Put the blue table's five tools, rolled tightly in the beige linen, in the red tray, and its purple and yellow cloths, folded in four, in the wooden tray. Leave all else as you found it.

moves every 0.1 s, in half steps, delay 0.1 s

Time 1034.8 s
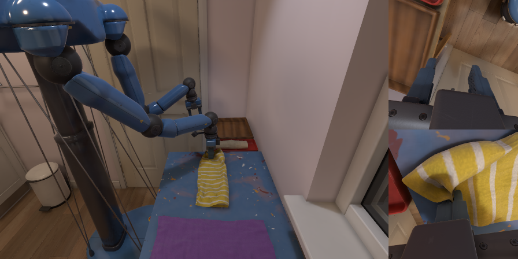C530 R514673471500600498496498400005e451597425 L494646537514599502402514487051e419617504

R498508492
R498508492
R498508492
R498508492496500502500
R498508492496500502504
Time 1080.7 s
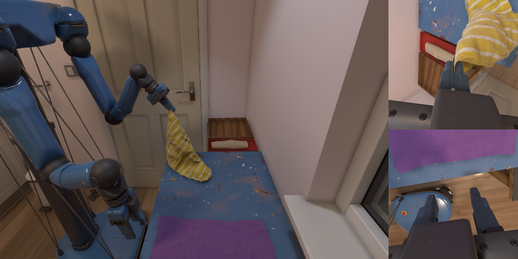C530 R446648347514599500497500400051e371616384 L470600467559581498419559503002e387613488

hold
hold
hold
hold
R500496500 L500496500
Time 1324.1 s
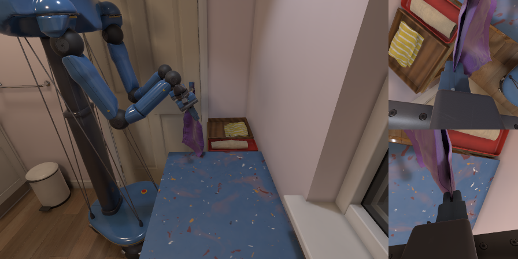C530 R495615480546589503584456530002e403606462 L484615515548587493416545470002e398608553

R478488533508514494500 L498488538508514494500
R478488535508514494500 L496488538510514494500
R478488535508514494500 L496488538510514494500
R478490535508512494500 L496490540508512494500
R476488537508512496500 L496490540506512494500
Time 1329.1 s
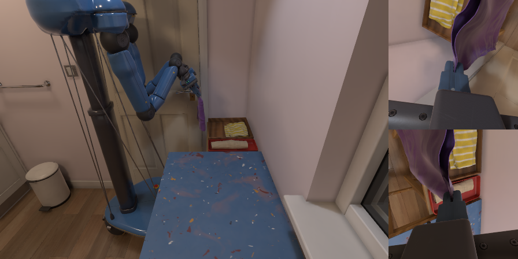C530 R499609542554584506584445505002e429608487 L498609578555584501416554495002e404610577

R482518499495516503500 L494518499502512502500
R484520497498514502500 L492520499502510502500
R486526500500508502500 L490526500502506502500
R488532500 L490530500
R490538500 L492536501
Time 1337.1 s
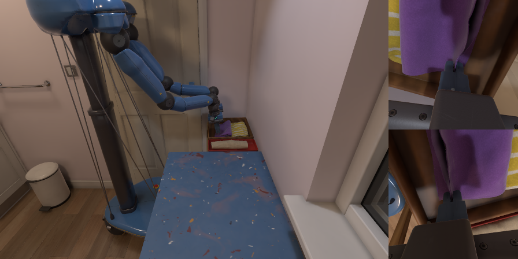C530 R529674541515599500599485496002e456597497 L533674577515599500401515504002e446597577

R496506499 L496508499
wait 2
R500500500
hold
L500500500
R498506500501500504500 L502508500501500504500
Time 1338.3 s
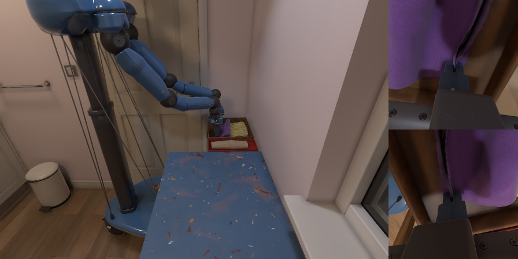C530 R528679541508600500600492496002e460594499 L533679577507600500400507504002e454592577

R498512500499500504500 L498508500499500504500
R498512500499500504510 L498510500499500504510
R498512500501500506506 L498512502501500506506
R496512499501500508509 L496512501501500508509
R494512499500500510500 L492510501500500510500
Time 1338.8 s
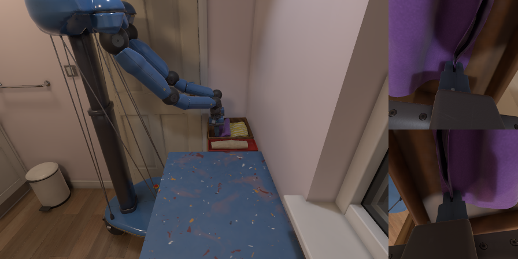C530 R527680540503600500600497495009e464591501 L532681577503600500400503504007e459588577

R496504501501500508508 L496500501500500510510
R494498501501500508500 L494500501501500508500
R492498501501500508510 L494496499499500506505
R492496499 L492498499499500504500
R492498499500498502505 L494498501500500502506
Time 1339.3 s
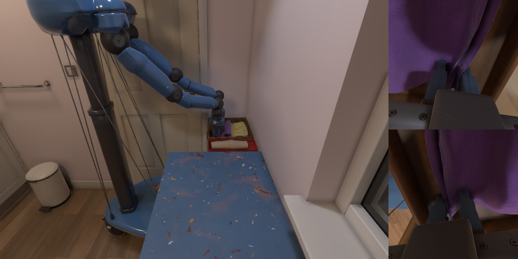C530 R526681541496600501600504495023e466589502 L531681577496600500400496504022e463584577

R494500501 L494498501
R494500501500500500500 L494498501
R494500501
R494500501 L494500499
hold
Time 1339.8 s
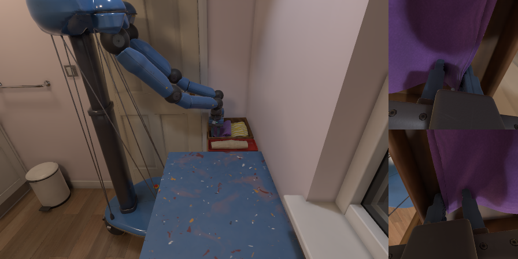C530 R524681541496600500600504496028e465590501 L530681578496600500400496504028e460586577

hold
hold
hold
R500494500 L500494500
R500488500 L500488500
R498486498 L498486500
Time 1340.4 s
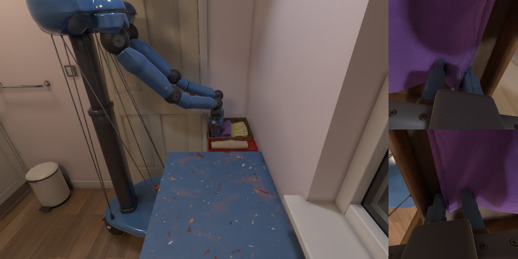C530 R524680541496600500600504496028e464591501 L529680577496600500400496504028e459588577

R498482498 L498484500
R500478500500500498500 L502478500500500498500
R504474501499500494500 L504474501501500496500
R504472501499500494500 L502470500501500494500
R502470498499500496500 L504468499499500494500
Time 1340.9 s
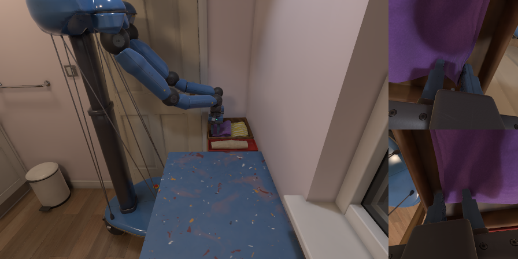C530 R525674541498600500600502496028e460594499 L530674577498600500400498504028e454592577

R502480498 L502482500
R500494500 L500494500
hold
hold
R502504513501500496505 L495504503501500496504
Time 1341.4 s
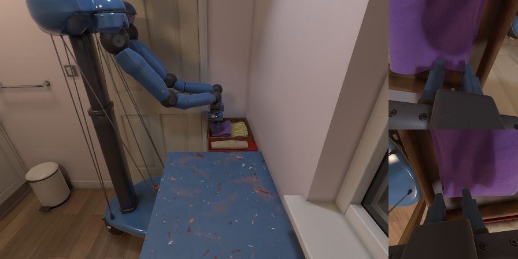C530 R525671541500600500600500496028e460595498 L530671577500600500400500504028e453593577

R502508523501500492510 L489508504501500492509
R500510522499500492500 L487510504499500492500
R501510520499500492514 L489510504499500494514
R501510516501500492500 L493512503499500494500
R503512509501500494500 L498514502499500492500
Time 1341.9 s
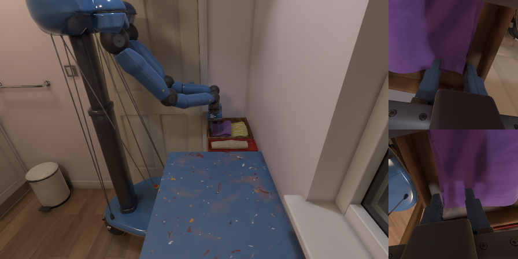C530 R526674546507600500600493496042e459594501 L528674579507600500400507504042e446597577

R502516502499500496500 L498516500
R500518500 L496518499500500498500
R498518500 L498516500500500498500
R498518502 L500516500501500496500
R500514502 L500514500
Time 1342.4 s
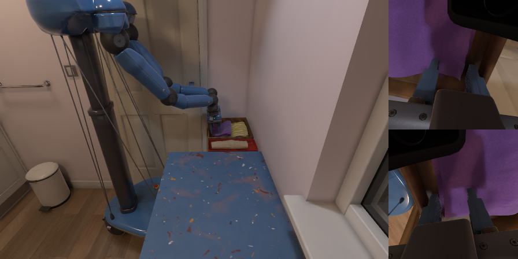C530 R526678547509600499600491496042e460593502 L527678579510600500401510504042e444598577

R500510500 L500512500
R500508498 L500508500
R498506500 L500506500
R498504500
hold
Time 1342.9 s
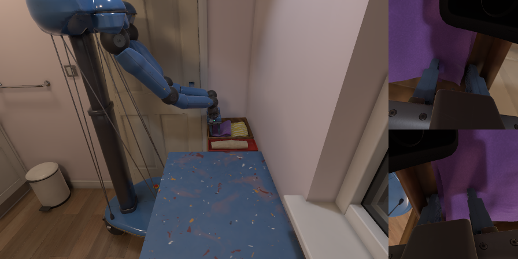C530 R525681547509600499600491496042e461592503 L527681579511599500401511504042e445598577

L498500500
hold
hold
R502498500500500498500 L502498498498500498500
R502498500501500494500 L506498499499500494500
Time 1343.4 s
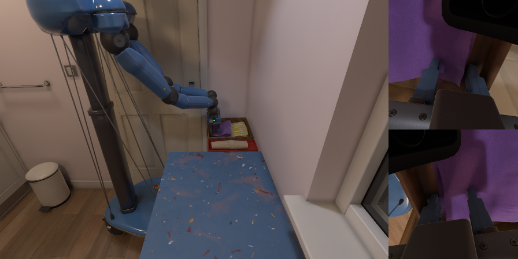C530 R526681547509600500599491496042e461592503 L527681579511599500401511504042e445598577

R502500500499500492500 L506498501501500494500
R502500498499500494500 L506498499501500494500
R504498499501500496500 L506500499499500494500
R504498501501500496500 L506500501
R504500501499500496500 L506500501500500498500
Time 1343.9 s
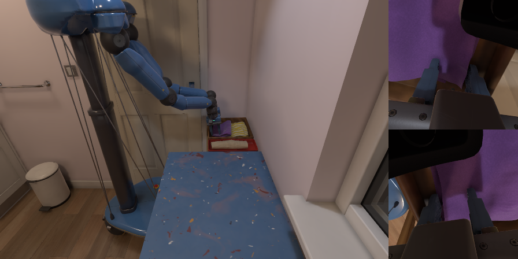C530 R527681547515599500599485496042e458594502 L529681578516599499401516504042e443599577

R504500501 L508500501500500498500
R504498501501500496500 L508500501
R504498501 L508498499500500498500
R504500501501500496500 L508496499501500496500
R504498501 L508498501
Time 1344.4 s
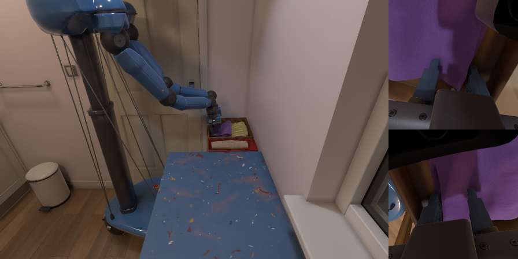C530 R528681547518598500598482496042e458594502 L531681579518598500402518504042e445598577

R502498500
hold
R500500500
hold
hold
R498496500 L498496500
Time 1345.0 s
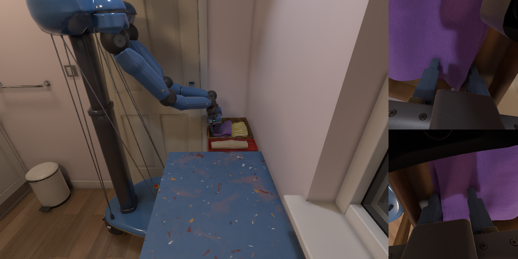C530 R528680547519598500598481496042e458594502 L532680579519598500402519504042e445598578

R498492500 L498492500500500502500
R496488499500500502500 L498488500
R496488499 L500486500500500502500
R498486500500500502500 L496486499
R498482498499500504500 L496482499500500502500
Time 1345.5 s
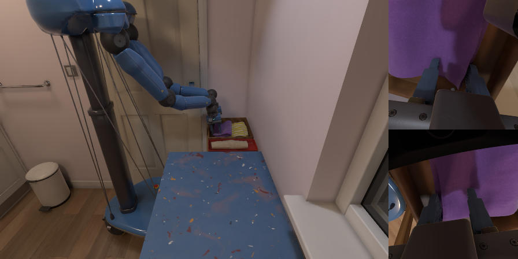C530 R528678547517598500598483496042e457595501 L532677579517598499402517504042e444598578

R498478498 L496480501499500504500
R499478496500500502500 L496478501
R499478494499500504500 L496476499502500502500
R497476493 L494476499501500504500
R499484496502500502500 L496484499
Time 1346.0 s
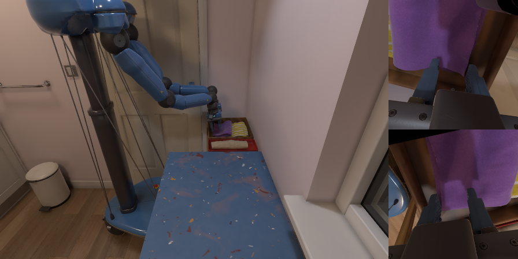C530 R527671546515599499599485496042e456596500 L530671579514599500401514504042e443599577

hold
hold
hold
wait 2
R500500502
hold
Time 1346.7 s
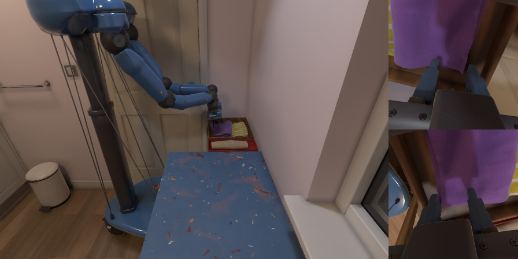C530 R527671546514599500599486496042e456596499 L530671579514599500401514504042e443599577

hold
hold
R497476491499500496514 L498478498499500496514
R492454485500500490529 L495456495500500490528
R488448478500500488500 L489448494500500488500
R486450473498500487528 L487448492500500488534
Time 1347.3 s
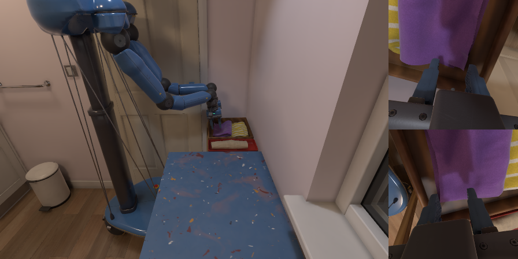C530 R526663543520598500598480496062e450600495 L529663578520598499402520504053e438602577

R485452469498500487500 L488450490500500488500
R482456462500500488505 L486450487498500486514
R479458456500500488500 L480450486499500484500
R476458451498500488504 L474450483500500486506
R471458444498502488500 L471450479500500486500
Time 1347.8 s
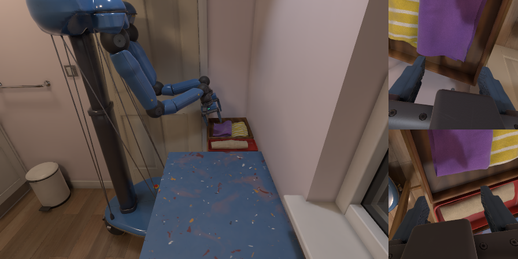C530 R521652533530595499595470496084e438607486 L525650575532595499405532504087e426607576

R468460440500502488505 L468450476499500484506
R465462433500500488500 L464452476499500484500
R462462427498500488505 L464454476498500486500
R458464422498500487500 L478472484
R458468424498500489500 L494492497500500498500
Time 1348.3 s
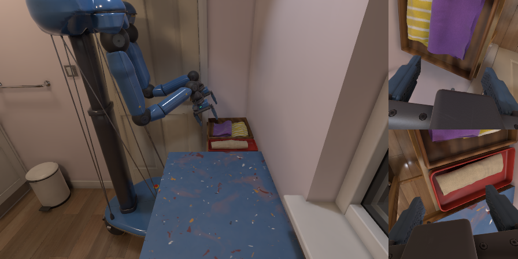C530 R511640515542591499591458496094e421610473 L516637569545589498411545503094e413609575

R475482453499500494500
R494496485
hold
L500500500
R500500502
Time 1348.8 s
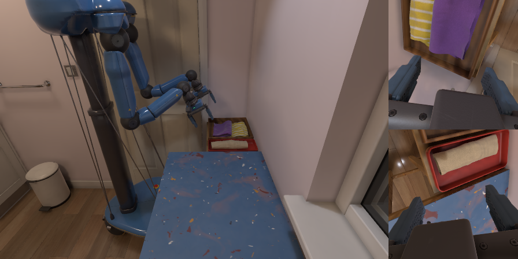C530 R507637506546589498589454496094e415611469 L516637569545589498411545504094e413609575

hold
hold
R498500500
L500500498
hold
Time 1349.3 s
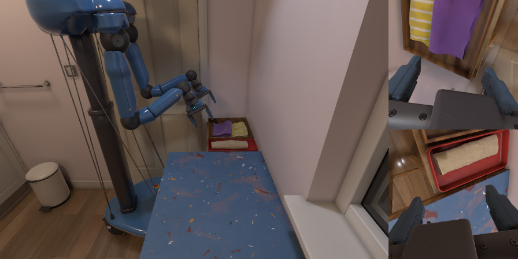C530 R507637506545589498589454496094e415611469 L515637568545589498411545504094e413609575

hold
hold
hold
hold
hold
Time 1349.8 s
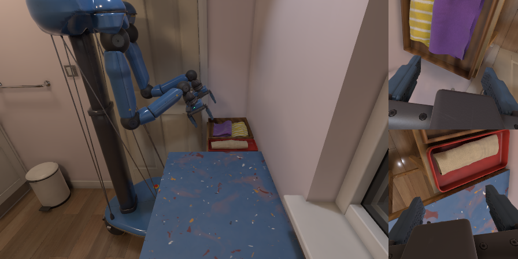C530 R507637507545589498589454496094e415611469 L515637568545589498411545504094e413609575

hold
hold
hold
hold
hold
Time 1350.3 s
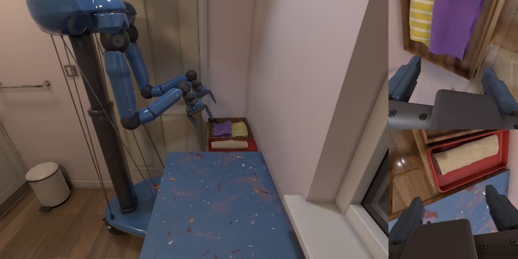C530 R507637507545589498589454496094e415611469 L516637568545589498411545504094e413609575

done
